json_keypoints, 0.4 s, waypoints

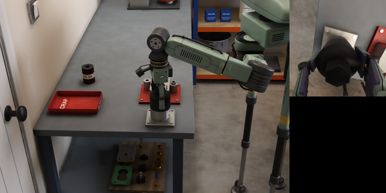R 681 139 91, 0 0 -100, -14 -99 0, 77. Base. Camera 1103 1391 916, -24 -82 -52, -95 30 -4
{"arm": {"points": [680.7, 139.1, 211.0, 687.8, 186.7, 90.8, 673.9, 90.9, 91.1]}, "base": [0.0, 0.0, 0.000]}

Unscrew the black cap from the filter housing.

{"arm": {"points": [680.4, 138.9, 213.0, 656.5, 173.0, 92.8, 705.1, 104.6, 93.1]}, "base": [-0.6, 0.0, 0.000]}
